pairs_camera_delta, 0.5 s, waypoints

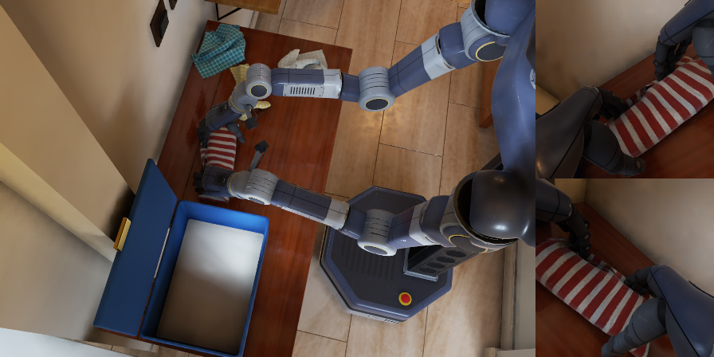R -126 -107 1339, 4 54 84, -100 9 -1, 92, tips 15 -7 125, 21 100 125, 4 100 125, -13 101 122, -28 99 105. L -131 7 1288, -6 17 98, 95 30 1, 77, tips 15 -1 125, 21 -93 126, 4 -93 125, -12 -94 121, -28 -95 107. Base. Camera 1233, 2 -37 -93

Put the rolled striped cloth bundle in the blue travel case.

R: position x=+0 y=+3 z=+7 grip=-1 thumb thumb_x=+0 thumb_y=+0 thumb_z=+0 index index_x=+0 index_y=+0 index_z=+0 middle middle_x=+0 middle_y=+0 middle_z=+0 ring ring_x=+0 ring_y=+0 ring_z=+0 little little_x=+0 little_y=+1 little_z=+0 | L: position x=+0 y=+2 z=+8 thumb thumb_x=+0 thumb_y=+0 thumb_z=+0 index index_x=+0 index_y=-1 index_z=+0 middle middle_x=+0 middle_y=+0 middle_z=+0 ring ring_x=+0 ring_y=+0 ring_z=+0 little little_x=+0 little_y=+0 little_z=+0 | base forward=+0 left=+0 turn_left=+0.0
